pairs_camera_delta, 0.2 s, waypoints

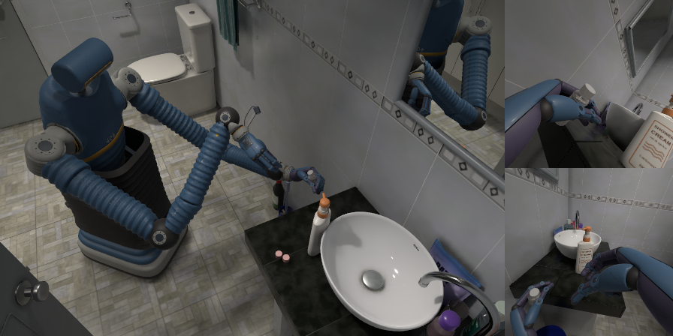R 84 -19 1298, 67 53 52, 20 55 -81, 38, tips 15 15 144, 24 68 142, 7 68 142, -9 31 70. L 241 82 1373, 26 60 -76, -88 47 6, 0, tips 14 -37 145, 22 -48 141, 5 -45 141, -10 -46 137. Camera 1867, -3 -69 -72

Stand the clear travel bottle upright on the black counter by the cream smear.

R: position x=-32 y=+18 z=-33 rotation rx=+6.5 ry=+3.9 rz=-3.4 grip=-1 index index_x=+0 index_y=+0 index_z=+0 middle middle_x=+0 middle_y=+0 middle_z=+0 ring ring_x=+0 ring_y=+0 ring_z=+0 | L: position x=+27 y=+15 z=-31 rotation rx=+0.5 ry=-9.1 rz=+3.5 thumb thumb_x=+1 thumb_y=-18 thumb_z=-3 index index_x=-2 index_y=+9 index_z=-3 middle middle_x=+1 middle_y=+4 middle_z=-2 ring ring_x=+0 ring_y=+2 ring_z=-1
